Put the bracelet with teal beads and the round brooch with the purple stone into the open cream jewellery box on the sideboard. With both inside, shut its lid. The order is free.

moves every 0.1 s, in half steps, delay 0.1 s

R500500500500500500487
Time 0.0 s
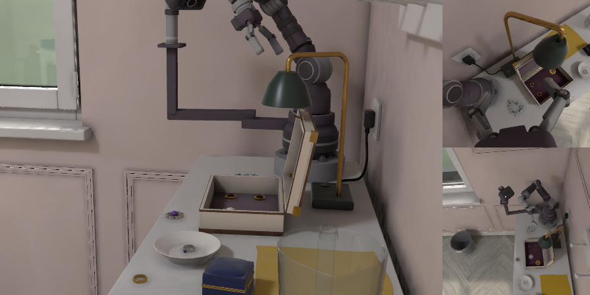C514 R529527553550580467453493412092e533500606

R503506517507502507500
R508516541517506517460
R510526559529510522460
R509532566536516523460
R507534568540518522467
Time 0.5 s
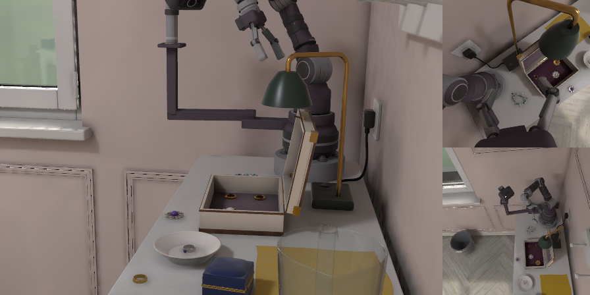C514 R530530561539589475449498414068e543497608

R506536566540520519466
R503536561540524513500
R497534552536528506500
R491532547534530502500
R490532543531530499500
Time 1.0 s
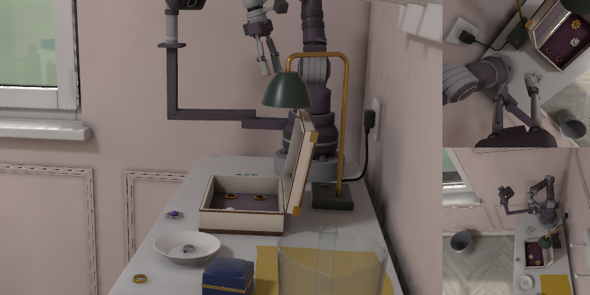C514 R530537573528596494435515426034e556493603

R487536540531534499495
R477562539531548496500
R464592535530562495497
R457618525521570501500
R455630510512572514500
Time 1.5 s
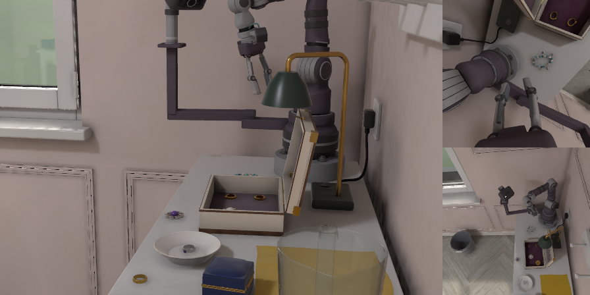C514 R525552580531595504415530457028e554491591

R450632491499570527500
R444630477490570537500
R438624466483568544500
R438616463481566546500
R453600471482552539500
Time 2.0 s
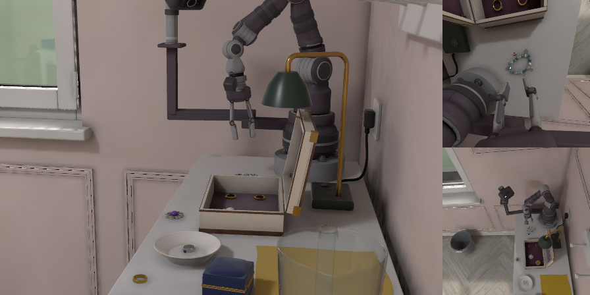C514 R514579576507599489400508502028e540495583

R470580482487536529500
R484550490492520517500
hold
hold
hold
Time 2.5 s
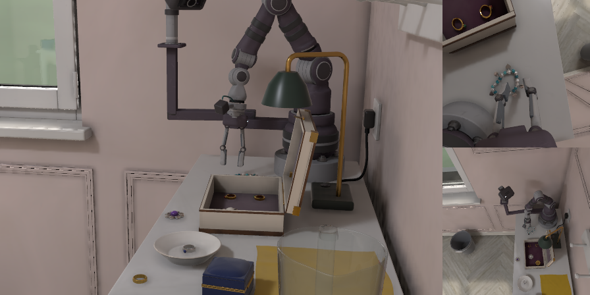C514 R510589574493598483402496518028e533500580

hold
R497518500
R496534499499500501500
R497542497
R497538497
R499526499
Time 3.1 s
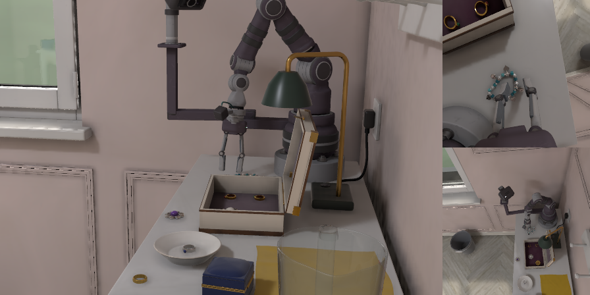C514 R510594573492598483402495518028e528504577

R499516499
hold
hold
hold
R500500500500500500472
hold
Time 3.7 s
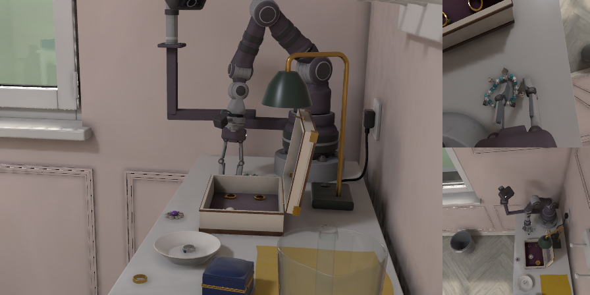C514 R509597573492598483402495518028e526506577

hold
hold
hold
hold
hold
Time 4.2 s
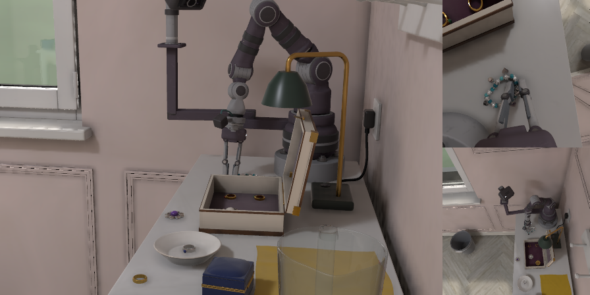C514 R509597573492598483402495518010e526506577

hold
hold
hold
R500474500
R503446497500498500500
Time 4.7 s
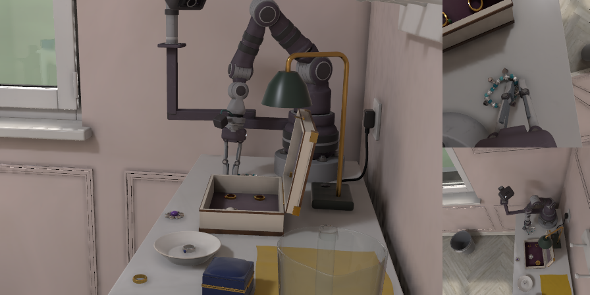C514 R509596573492598483402495518009e527505577

R505414486496494502500
R509394470492488500500
R514386450484484496500
R523388433477478492500
R528398416474474486500
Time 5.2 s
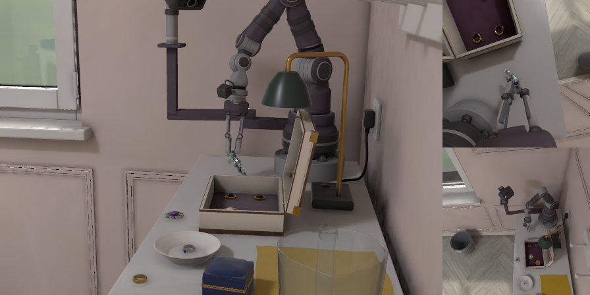C514 R511576566495597475401497510009e543494584

R532410403473472482500
R530436388474468481500
R528464378475466479500
R523500372477464478500
R520532375481466479500
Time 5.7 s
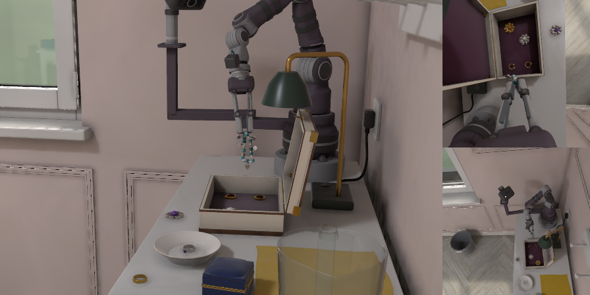C514 R517564544514591460401510488009e542495581

R515562392483466489500
R511580413486468500500
R500586442488474510500
R491584463490480516500
R480580478495488514500
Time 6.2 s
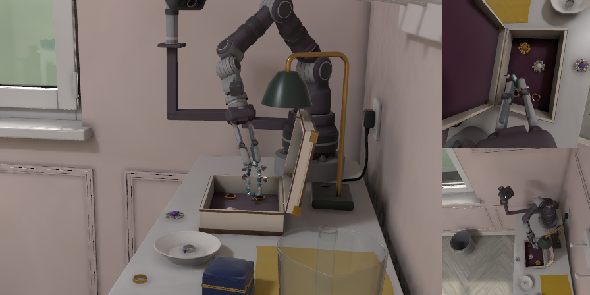C514 R518579527524587456406509467009e531506569

R473574485497492511500
R471566489
R476558491
R486544495
R496534499501500499511
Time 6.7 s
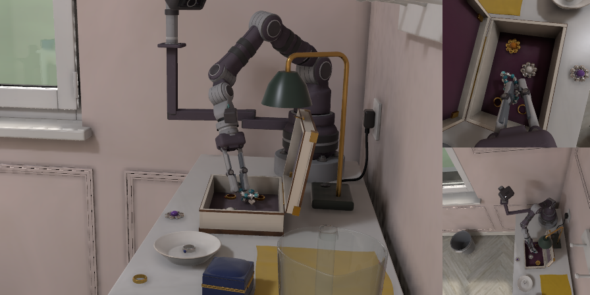C514 R512590524521587455407503464010e525515565

hold
hold
hold
hold
hold
